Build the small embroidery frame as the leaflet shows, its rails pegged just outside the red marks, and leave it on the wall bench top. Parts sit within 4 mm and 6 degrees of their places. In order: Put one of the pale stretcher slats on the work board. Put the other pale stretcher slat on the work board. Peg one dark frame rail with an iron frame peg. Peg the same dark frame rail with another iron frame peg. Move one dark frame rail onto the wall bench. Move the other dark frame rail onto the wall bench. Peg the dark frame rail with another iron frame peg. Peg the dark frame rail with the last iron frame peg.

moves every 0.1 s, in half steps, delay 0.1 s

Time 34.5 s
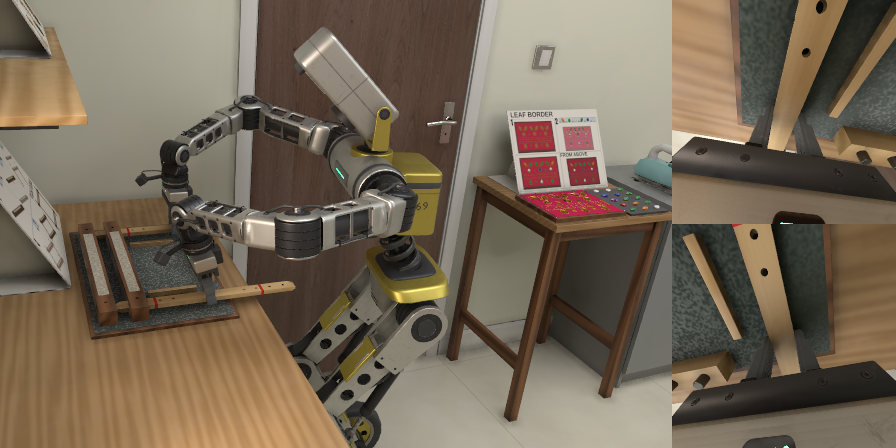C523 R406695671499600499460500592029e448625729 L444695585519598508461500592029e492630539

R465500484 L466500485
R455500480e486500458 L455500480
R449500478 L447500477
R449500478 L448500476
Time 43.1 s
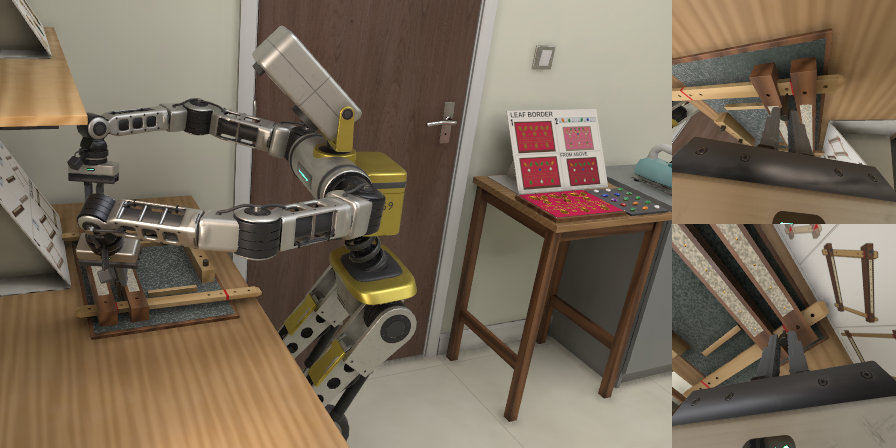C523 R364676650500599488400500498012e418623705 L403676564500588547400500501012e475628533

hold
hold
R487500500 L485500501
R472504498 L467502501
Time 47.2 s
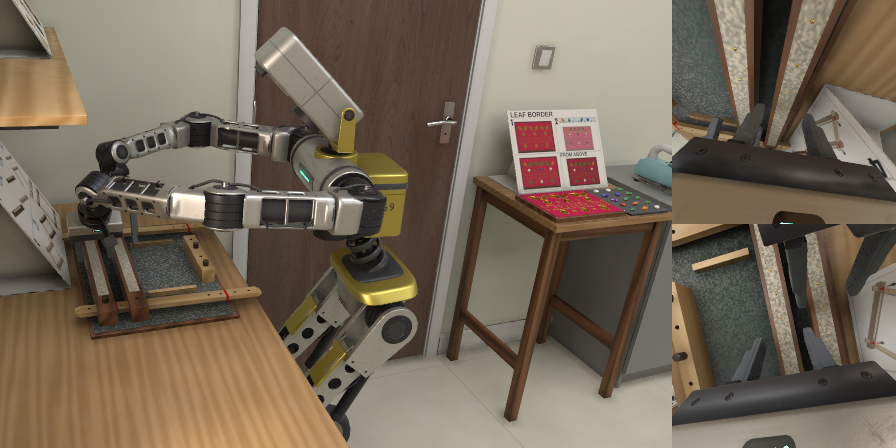C523 R388685620517590461408500460053e417633703 L377685604483591538408500460053e456631562

R501538502 L500538500
R500534500 L500536500
R500528500 L500526500
R500516500 L500516500
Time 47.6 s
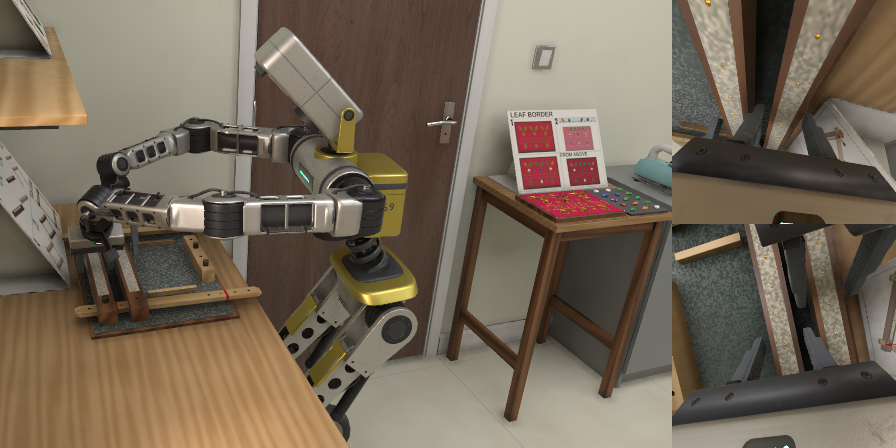C523 R388692620517590461408500460053e417637703 L377692604482591539409500459053e456635562

hold
hold
R500500500500500500460 L500498500500500500460
R500500500500500500460 L500498500500500500460
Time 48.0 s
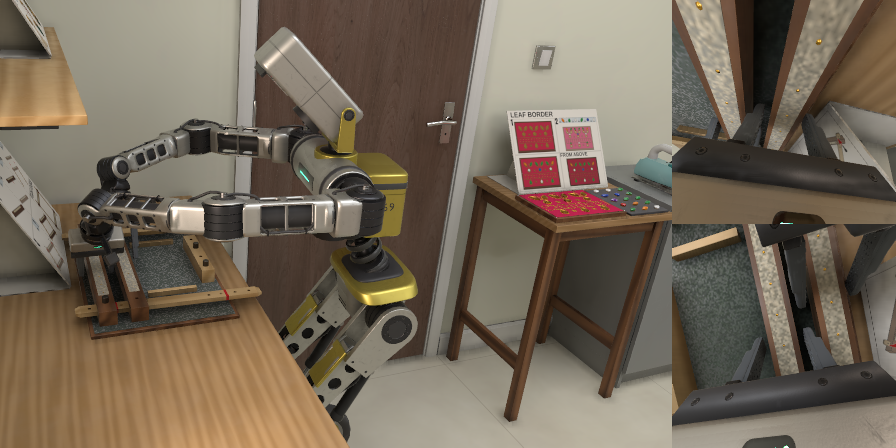C523 R388693620517591461408500460039e417638703 L377693604482591539409499459042e456635562

R500500500500500500461 L500500500500500500460
L500500500500500500490
R500496500 L500496500500500500490
R500480500 L500480500500500500490
R500458500 L501458497
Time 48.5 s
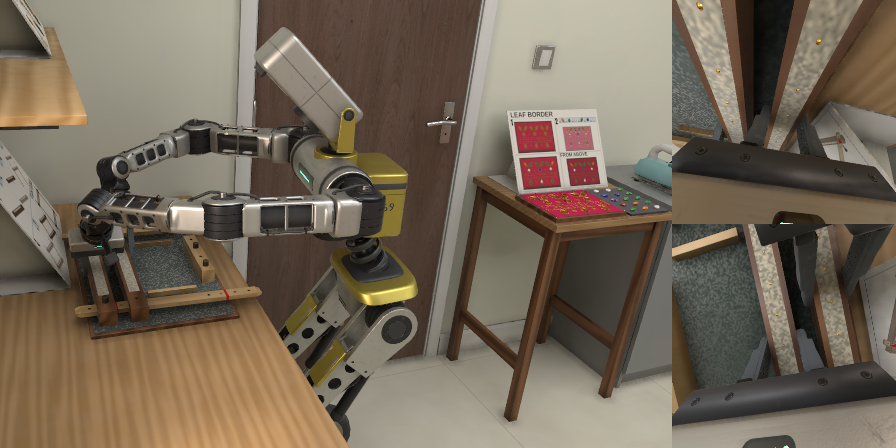C523 R387691620517591461408500460036e417637703 L377691604483591538408500460036e456635562

R506434495 L504434494
R517424489500498500500e499456494 L507426483
R543444470 L515446457
R568474451 L524476430e526482445
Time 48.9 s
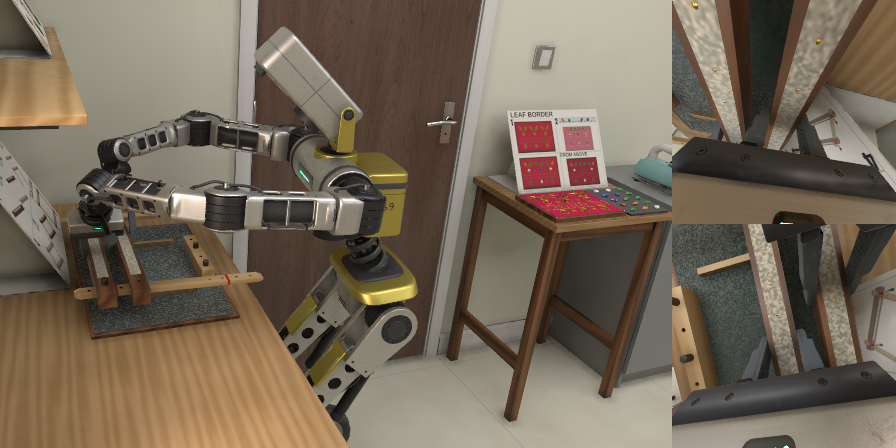C523 R394679616517591462408500460036e417630702 L380679598482591538408499460036e458628558

R579494439 L527496418e533490439
R582496440 L528498417
R581498443500500500500 L529500419502500499500
R580498441 L529500419
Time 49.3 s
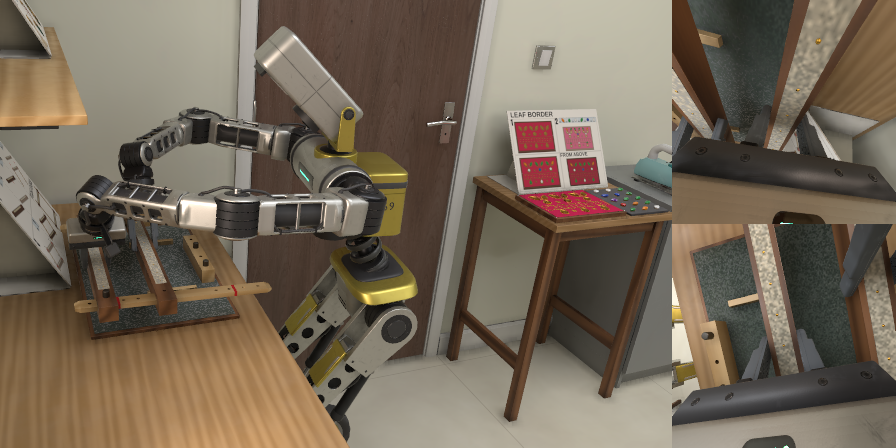C523 R409679604516591462408500460036e417628695 L385679582483590539408500460036e465627545

R580498441 L529500419
R580498441e504484449 L529500419501498502500
R580498441500500500500 L528500420
R581498443 L529500419e533500466
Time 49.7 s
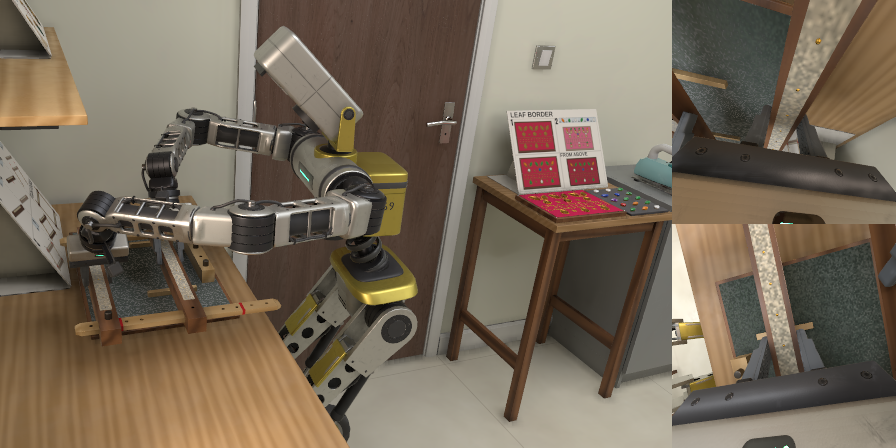C523 R427679591516592463408500461036e417625683 L391679564482590540409499460036e473629535

R581498443 L528500417502500499500e529502473
R580498441 L528498417e526502476
R580500441 L529500419501500502500e526502476
R578500442500500500500 L529498419
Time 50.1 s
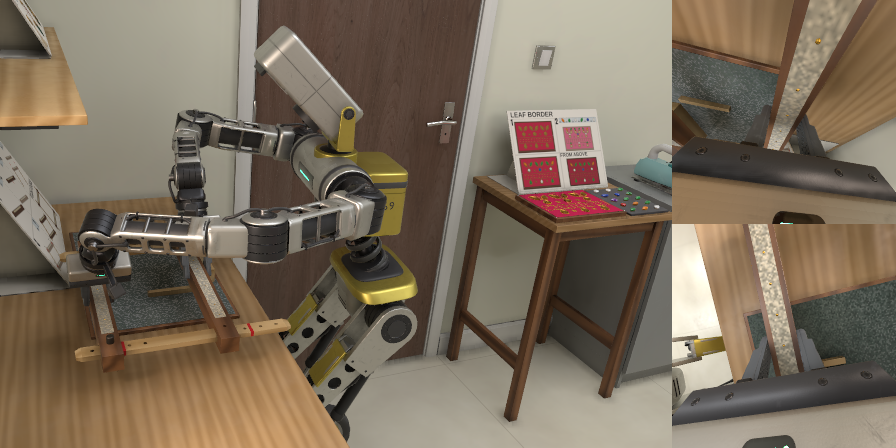C523 R446680576515592464408500461036e421623668 L398680543482590541408500460036e480629529

R578498442 L529498419
R578500442 L528502422
R572510447 L525512428
R559524458 L520526441
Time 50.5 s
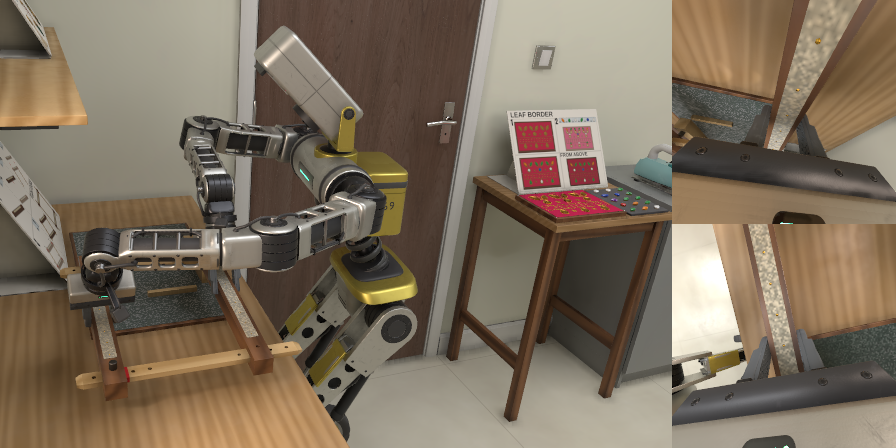C523 R461681565515592464408500461036e429623653 L404681529482589541408499460036e483631526

R533542477e519520466 L512542465
R512550492e506522486 L503550488
R501544502e500518496 L500544500
R501530502 L501530502
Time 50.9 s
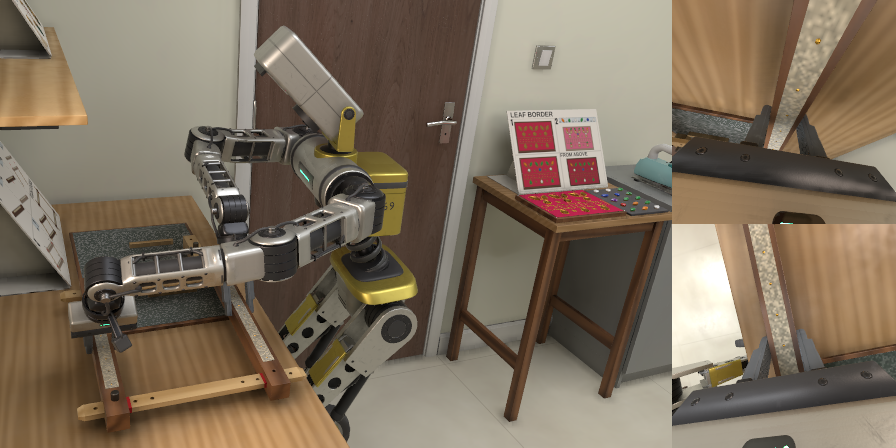C523 R465691562515592464408500461036e432627648 L405692524482590541408500460036e483636527

R501514502500500500500 L501512502
hold
hold
R499500503500500500511 L501502502500500500511
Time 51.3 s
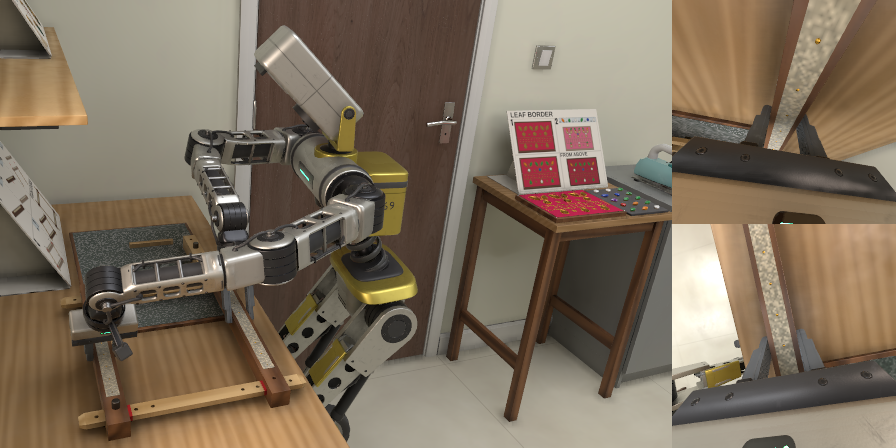C523 R466693562516592464408500461038e432628648 L405694524482589541408500460036e483637527

hold
R500502500
L499500498
R500490500 L499490498
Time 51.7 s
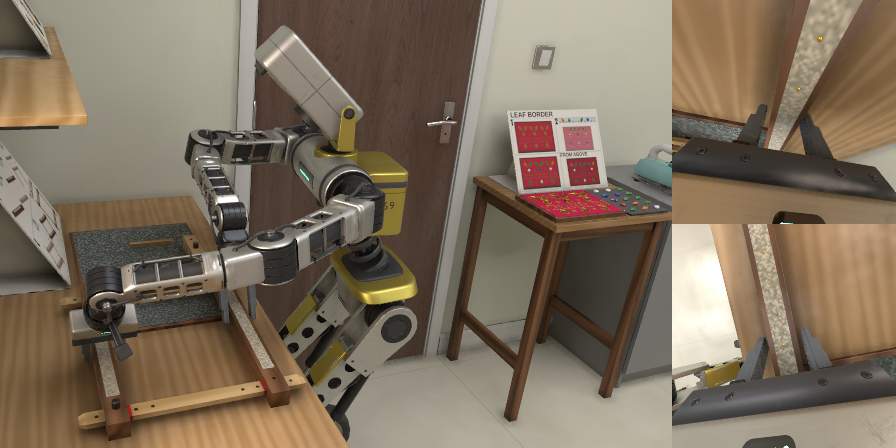C523 R466693562516592464408500461047e432628648 L405694524482589541408500460047e483637527

R500472500 L500472500
R499448503 L502448504
R498424505503500501500 L504424507e506460495
R488428526504502500500 L510426529503502501500e522460487
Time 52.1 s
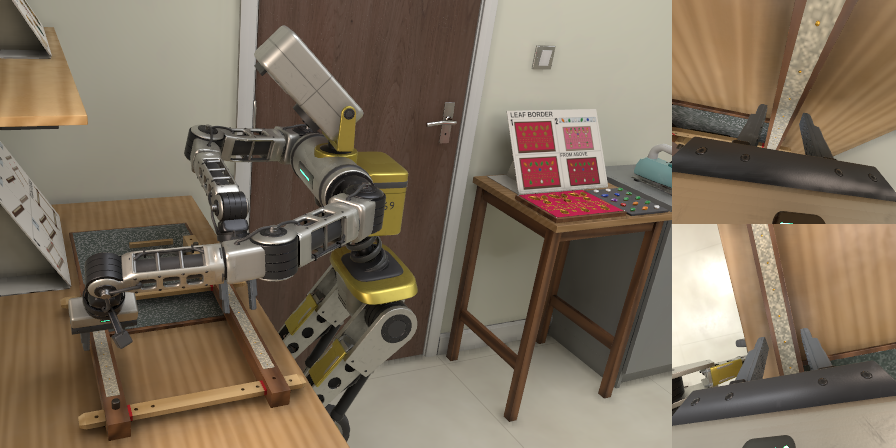C523 R465683562515592464408500461047e431623649 L405683525482589541408499460047e484632526

R474452553507506501500 L524450564503504501500
R464478571508508503487 L532476589503504501487
R461492579511510504500e473474562 L536490596503504501500
R460500582512510503500e475476563 L537498598504504500500
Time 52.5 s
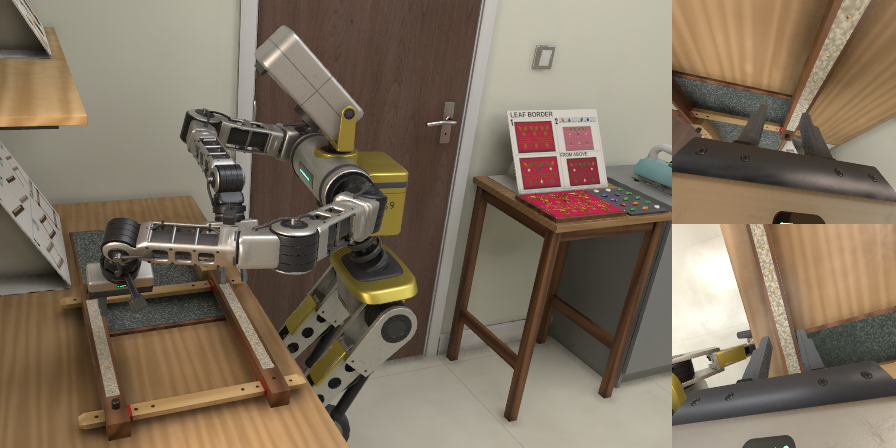C523 R458676577512594469406500466034e426617661 L412676542482589543407499463034e494628520

R458502583512508501500e478482564 L536500601504504500500
R458502583510508502500 L536500601503506501500
R460502582511510504500 L536500601503506501500
R462500581512510503500 L536498601504504500500e506488499
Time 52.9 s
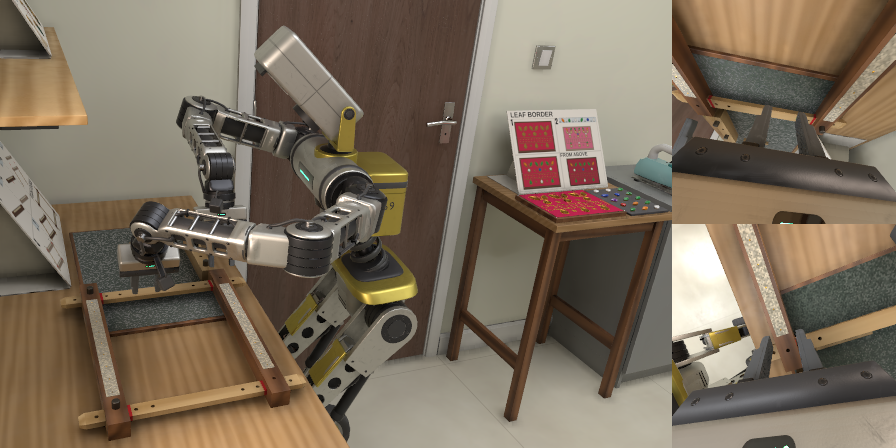C523 R449676595508597475404501473034e421614676 L420676564483588545406499466034e498628518

R460500582512508503500 L538498600504504500500
R458500583511508504500 L538498600504506500500
R460502582511510504500e498488568 L536498601
R462502581512510501500e500490569 L536498601503504501500
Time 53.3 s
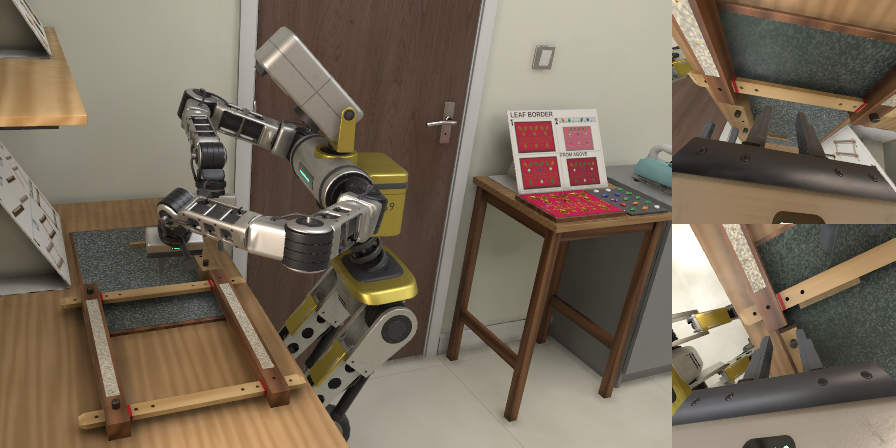C523 R440676615504599484402501481034e420612691 L429675589484586548405500469034e497625520

R462500581512508501500e503496570 L536498601503506501500
R460502582512508503500e507498568 L534500597504506500500
R463502578511508504500 L534500592504504500500
R469506564508508503500 L529504577503502501500
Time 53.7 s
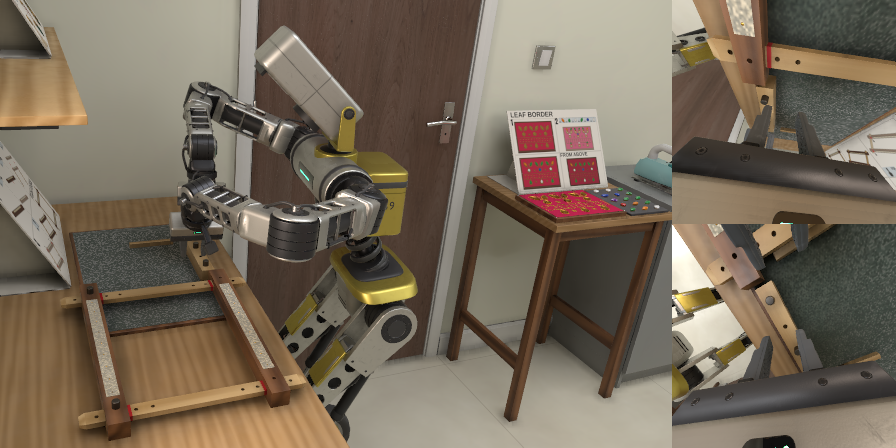C523 R431677632501600491401500487034e421612706 L436675609485585550404500473034e489623524

R478512542505506502500 L519512553503502501500
R489514523504502500500 L511514528
R495508509 L505508511
hold
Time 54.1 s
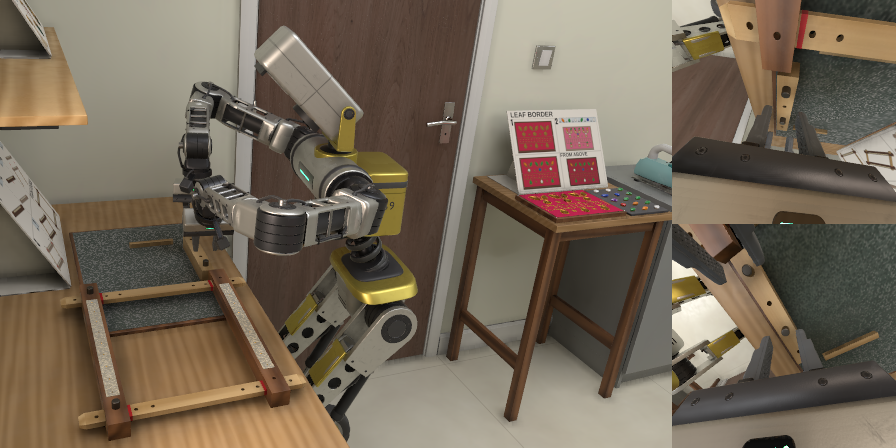C523 R429679637501600493401500489034e422613712 L439678615486585551404500473034e485622526

hold
hold
R500510500 L500512500
R498522501501500502500 L500522500500502500500
R498530501 L500530500
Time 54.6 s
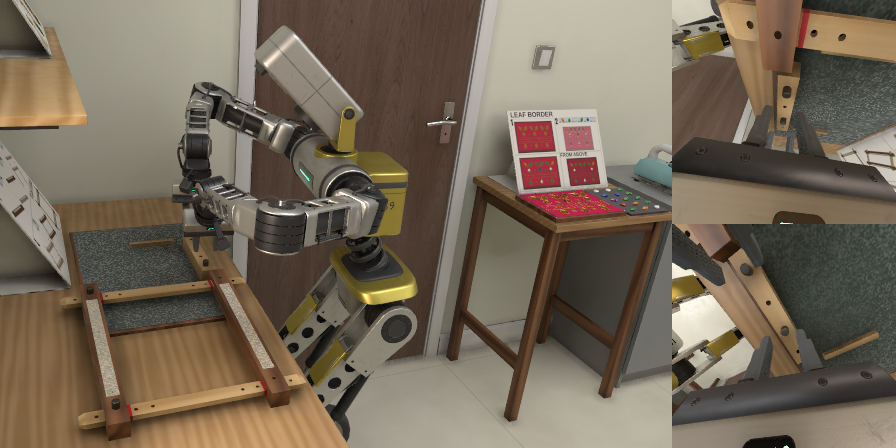C523 R429680637501600493401500489034e421614711 L439679615486585551404500473034e485624526

R500534500 L500534500
R500530500 L501532502
R500524500 L500524500
R500512500 L500512500
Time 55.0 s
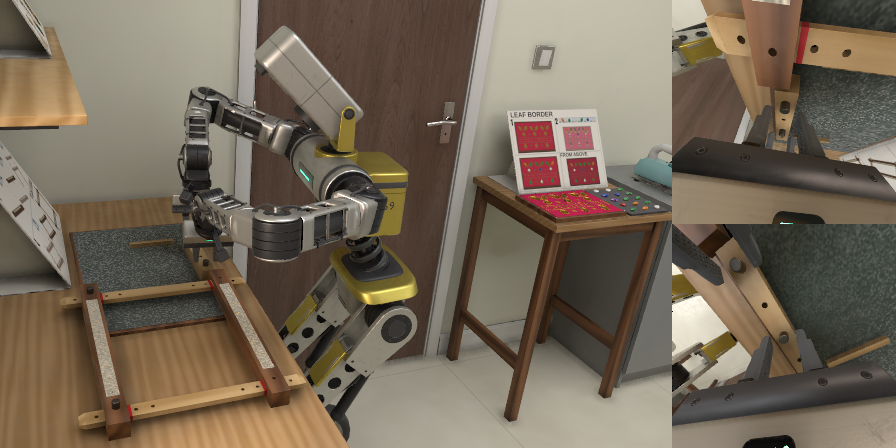C523 R429687637500600494401500489034e420618710 L439687615486585551403500474034e484627526

R500504500
hold
R500500500500500500466 L500500500497500499466
hold
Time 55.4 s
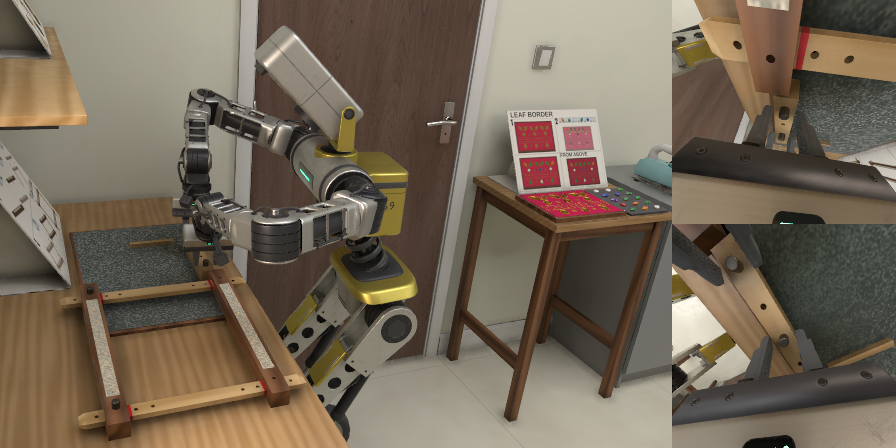C523 R429688637500600494401500489034e420618710 L439687615486585551403500474029e483627527

L500500500500500500500
hold
hold
hold
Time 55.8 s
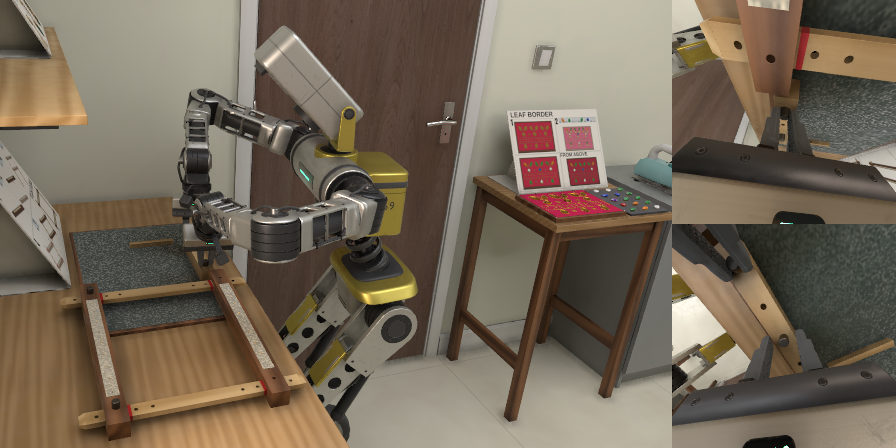C523 R429688637500600494401500489012e420618710 L439687615486585551403500474012e483627527

R500498500 L500496500
R500484500e504486503 L500482500
R500464500e507476505 L500464500
R500448500e509474505 L500448500
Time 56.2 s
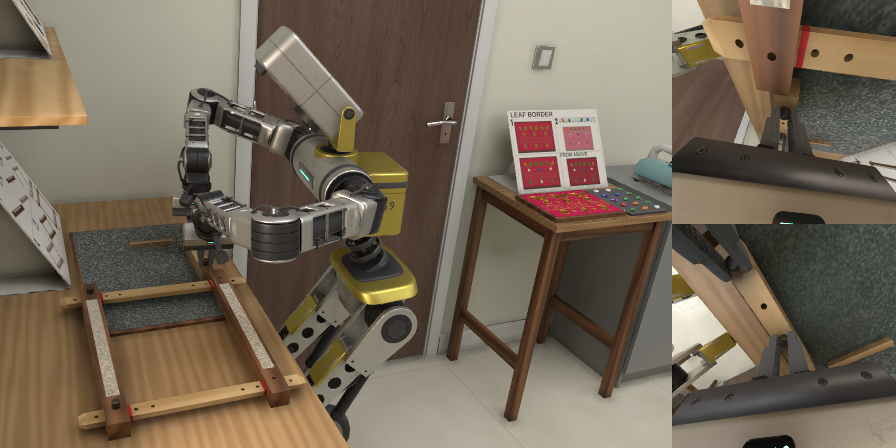C523 R429684637500600494401499489012e421615711 L439683615486585551403500474012e484625527

R499442498e509474505 L504444494
R505456487 L518458464
R510476475 L538478432
R514492469 L550492415
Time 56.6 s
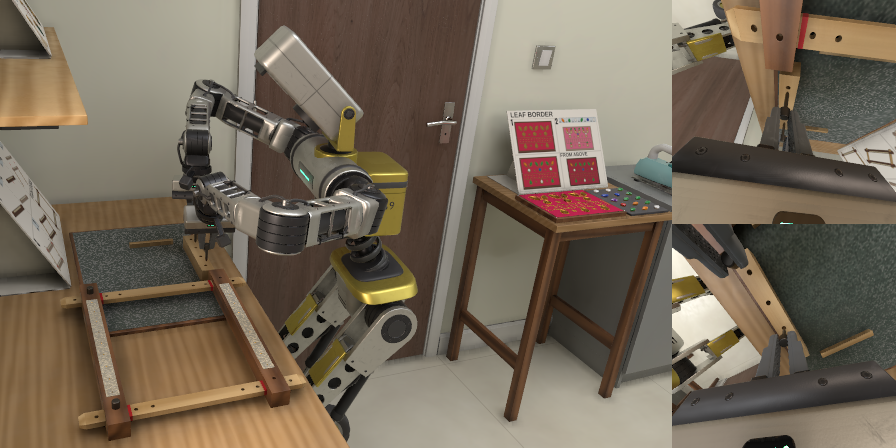C523 R429675635500600494401500489012e422611709 L441674610486585551403500474012e493623521

R511498468 L551500413502502499500
R511500468500500500500 L551506413e609518467
R513502467 L553506412500500500500
R513502467 L553504412500500500500
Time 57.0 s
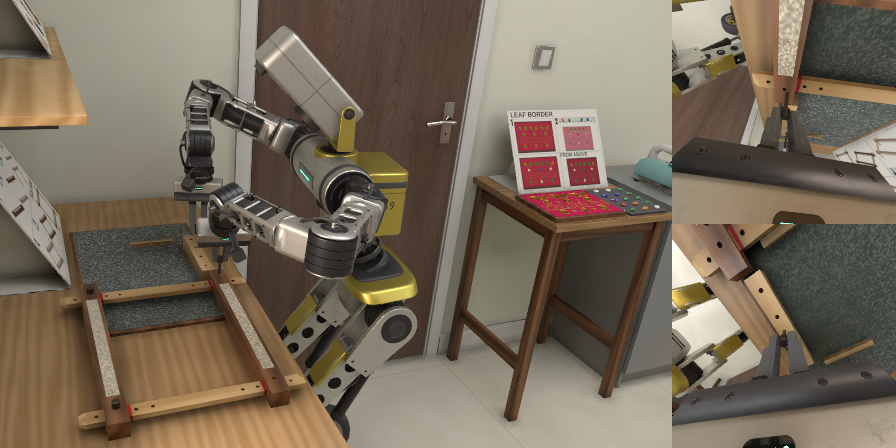C523 R432675628500600494401500489012e421610701 L452674591486584552403500474012e518628514

R514500469501500502500 L553506412
R512500470 L552506410
R513502467e501492462 L552506410500500500500
R513502467e503492461 L552506410
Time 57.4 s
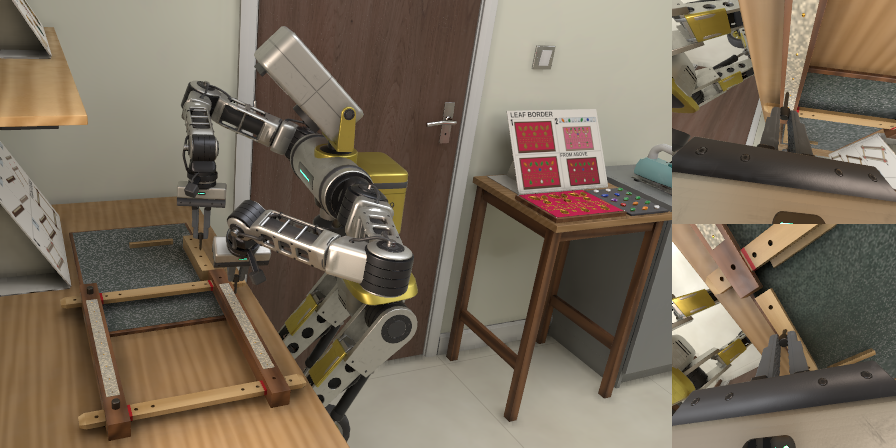C523 R435675621499600495401499489012e421609693 L464675571485584552403499474012e541633514

R511500468 L552506410
R511500468 L552504410502502499500
R514502469502500499500 L552504410
R514502469 L551506408e549516523
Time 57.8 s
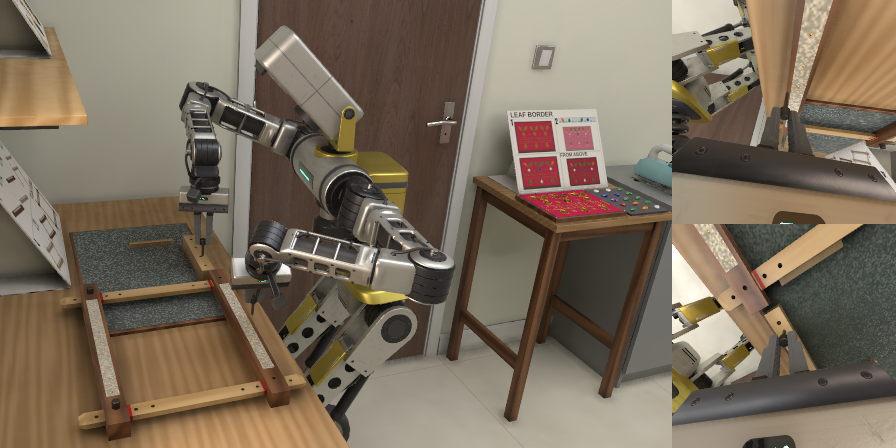C523 R438675614500600495401499489012e421609685 L475676552485583553403499475012e557637520

R511500468501500502500 L552506410e541514520
R511500468 L552506410e531514518
R513500467 L552504410
R512502470 L548504412500500500500
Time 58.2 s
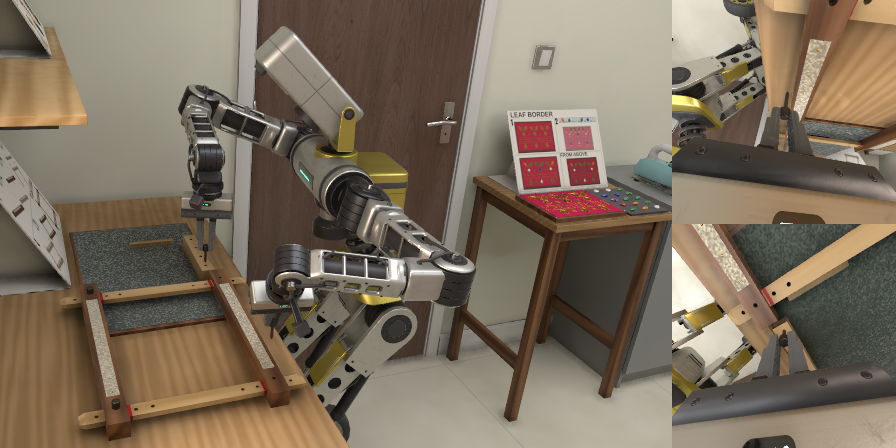C523 R440675607499600496401499489012e423608677 L487677532485583553403499475012e564640524

R511502472500500500500 L545506418
R509500478 L535504436
R506500484 L524504457
L512502479
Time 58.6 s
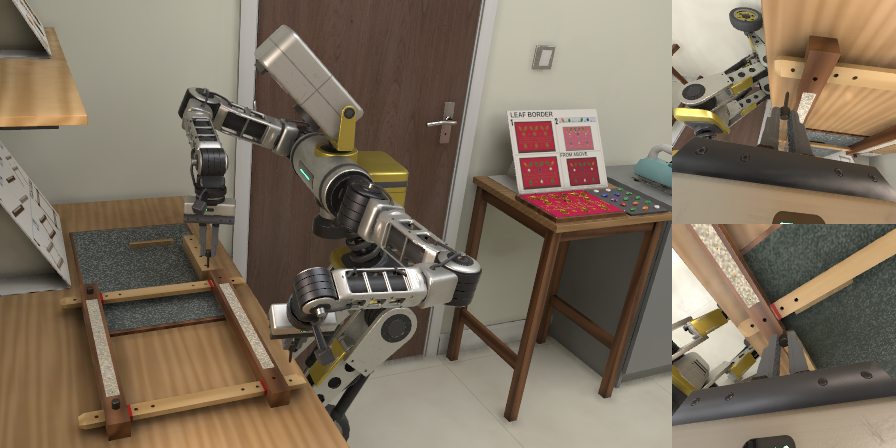C523 R443676601499600496401498489012e424609672 L495678517485583554403499474012e565639524

hold
L499500498
R500500500
R502500499 L497500499
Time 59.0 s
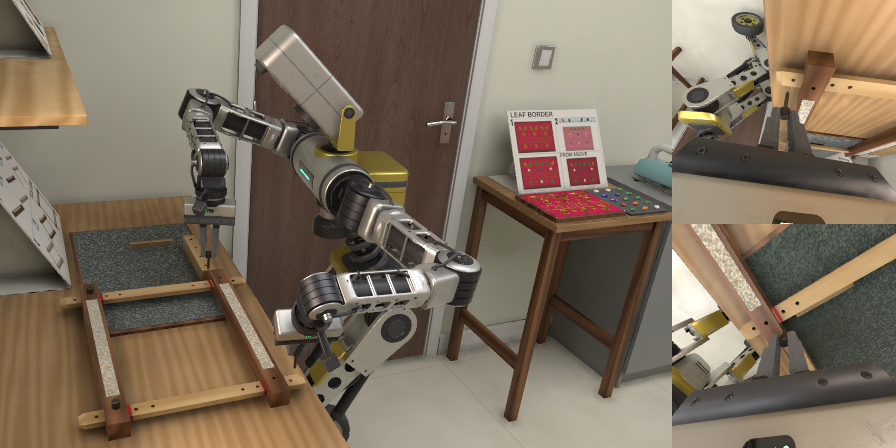C523 R443676601499600496401498489012e424609671 L496678515486583553403500475012e565639524

R512500497502500499500 L486502494
R522502491 L472502489
R531504487 L463502484
R534506488 L459504484500498500500
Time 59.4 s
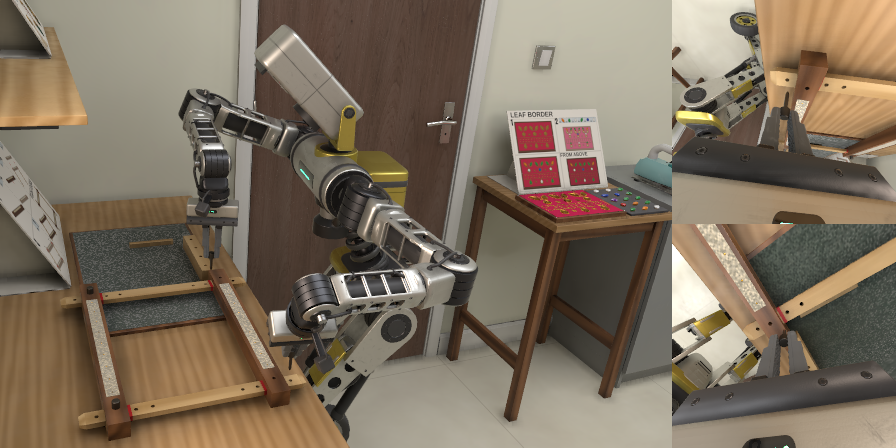C523 R447676599499600497401499489012e425609668 L491678513486583553403500475012e560638521

R523510493 L471512490
R510518497 L488518495
R502522499e502506495 L496522497
R500522500e501504497 L500522500
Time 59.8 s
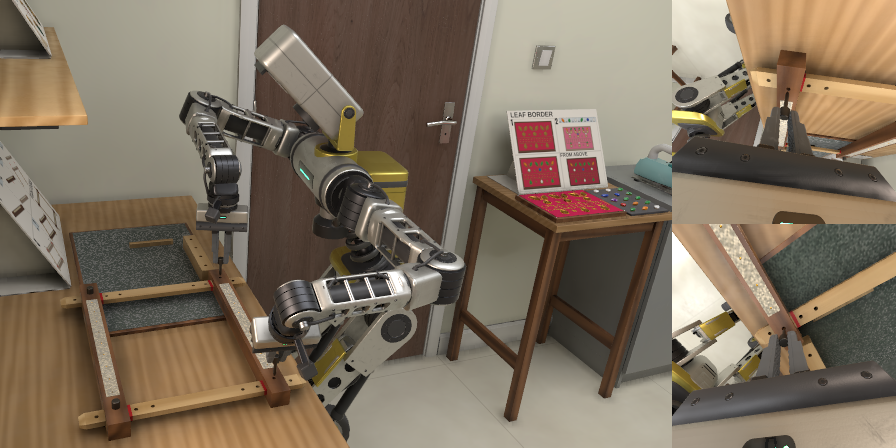C523 R450679598499600497401499489012e426610666 L487681512485583553403500474012e557637520

R497514499 L500514500
R495506498
hold
R497502499 L500502500
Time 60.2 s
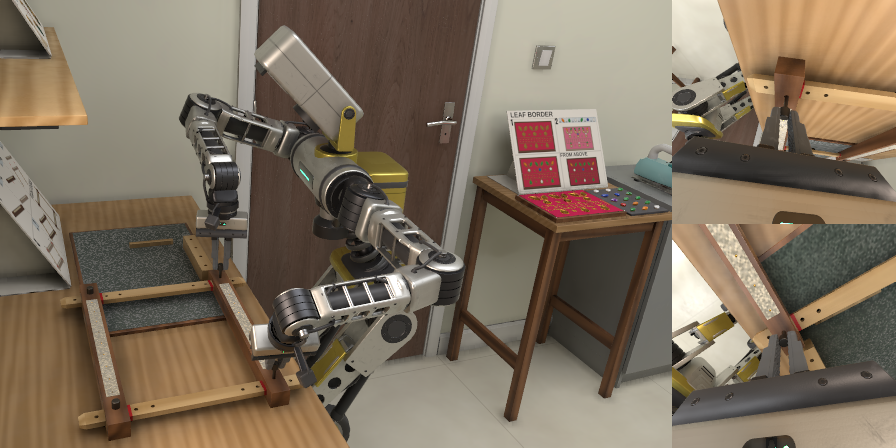C523 R450682598500600497401499489012e426611666 L487683512485583553403500474012e557637520

R498510501 L501510502
R498518501 L501520502
R500524500 L500524500
R501526502 L500524500
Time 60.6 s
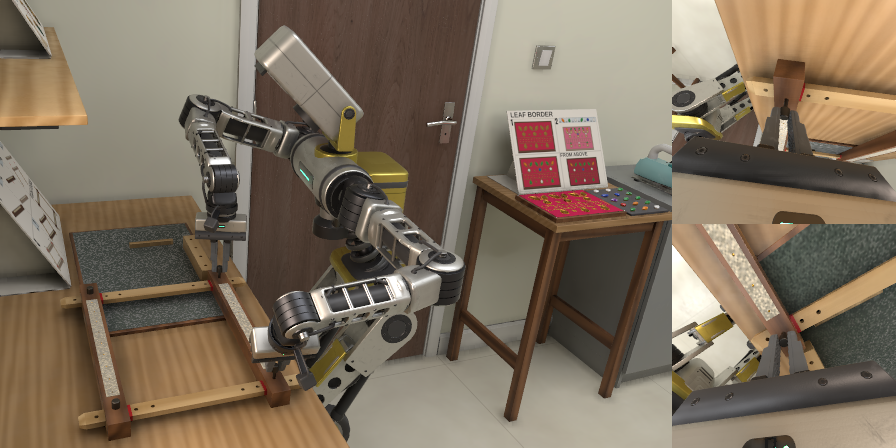C523 R449684598499600497401499489012e425613665 L487686512485583553403500474012e557637520

R501516502 L500516500
hold
R500502500
hold
R500502500500500500518 L500500500500500500518
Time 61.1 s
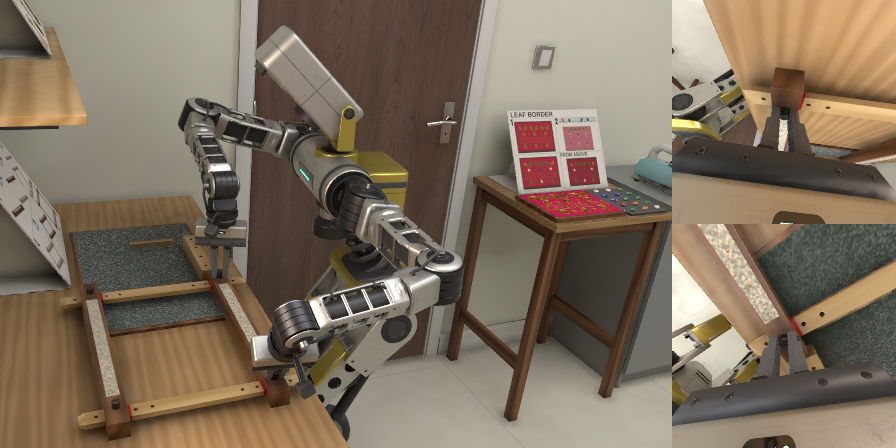C523 R449687598499600497401499489012e425614665 L487689512485583553403500474012e557637520

hold
hold
hold
R500496500 L500498500
R500482500 L500482500
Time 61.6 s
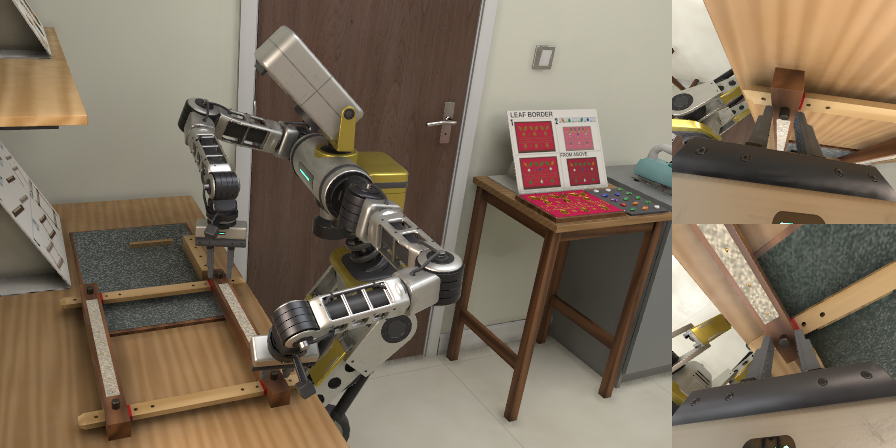C523 R450687598499600497401499489030e425614665 L487689512485583553403500474030e557637520

R500462500 L500462500
R500436500 L500436500
R499414498e512458512 L500416500
R500406500e515452513 L498406501
